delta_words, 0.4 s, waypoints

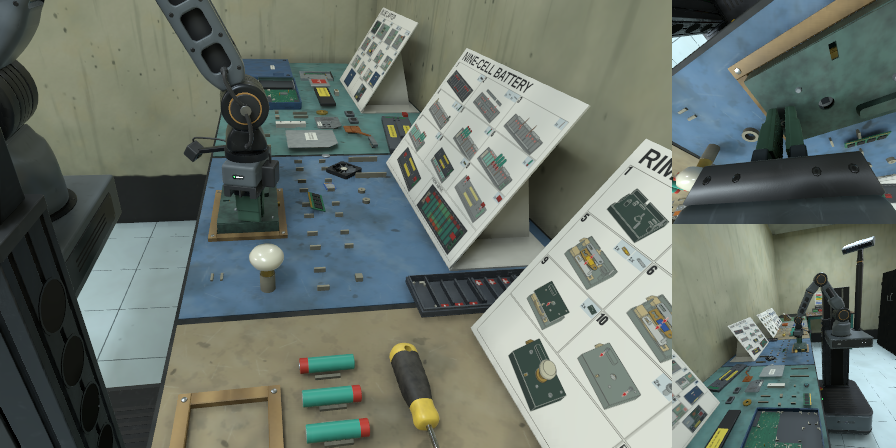R -130 383 673, 0 100 0, 14 0 99, 8. Base. Camera 1225, 2 51 86, 100 -4 0

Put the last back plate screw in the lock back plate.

R right 0 cw 39 close 8 B500500500
